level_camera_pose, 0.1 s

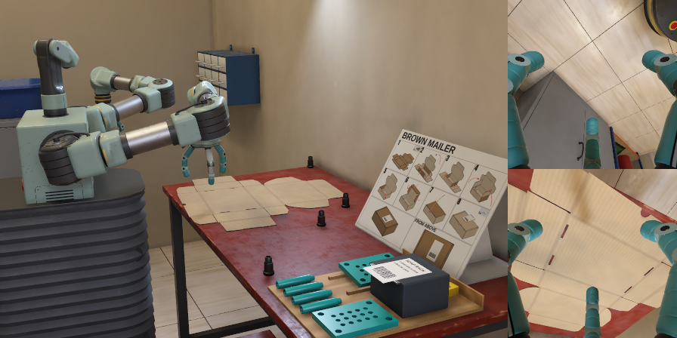R -158 485 1737, -1 100 2, -27 -3 96, 114, tips 0 -66 147, 56 32 147, -56 32 147. L -572 475 2198, 0 100 0, 27 0 -96, 114, tips 0 66 147, 56 -32 147, -56 -32 147. Base. Camera 604, -1 26 96, 100 3 0
R461621684499600502473497596114t500500500i500500500m500500500 L357619800500600500527500404114t500500500i500500500m500500500 B500500500

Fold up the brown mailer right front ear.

R461628672498600506472494596098t500506500i490494500m510494500 L357619800500600500527500404098t500495500i491506500m510505500
